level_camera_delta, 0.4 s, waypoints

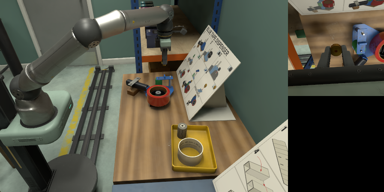R 81 456 919, 0 100 0, 2 0 -100, 25. Base. Camera 589, -3 59 81, 100 5 0

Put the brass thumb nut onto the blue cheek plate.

R520503434500466500475 B500500500
